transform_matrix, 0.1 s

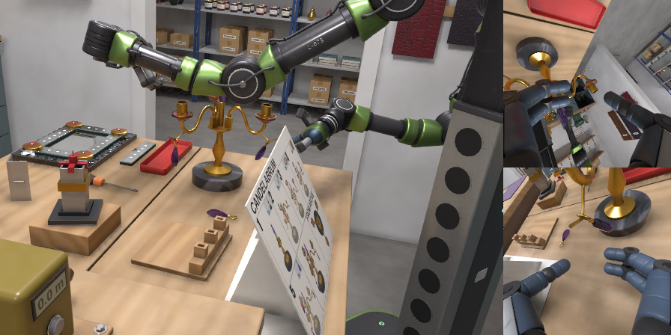R 296 305 118, 22 80 -56, 82 -46 -33, 44, tips 0 -31 129, 12 30 131, -12 30 131. L 565 547 296, 15 -73 -67, 79 -33 53, 44, tips 0 31 129, 12 -30 131, -12 -30 131. Base. Camera -645 1080 602, 74 -54 -39, -55 -83 9
right matrix: 0.522 0.823 0.224 0.296 0.387 -0.463 0.798 0.305 0.760 -0.330 -0.560 0.118; gripper: 0.044; thumb: 0.000 -0.031 0.129; index: 0.012 0.030 0.131; middle: -0.012 0.030 0.131
left matrix: 0.600 0.786 0.149 0.565 0.607 -0.325 -0.725 0.547 -0.522 0.526 -0.672 0.296; gripper: 0.044; thumb: 0.000 0.031 0.129; index: 0.012 -0.030 0.131; middle: -0.012 -0.030 0.131
base: 0.000 0.000 0.000

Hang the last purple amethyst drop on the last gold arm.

right matrix: 0.522 0.823 0.224 0.295 0.387 -0.463 0.798 0.304 0.760 -0.330 -0.560 0.118
left matrix: 0.600 0.786 0.149 0.565 0.607 -0.325 -0.725 0.547 -0.522 0.525 -0.672 0.297; index: 0.012 -0.029 0.131; middle: -0.012 -0.029 0.131
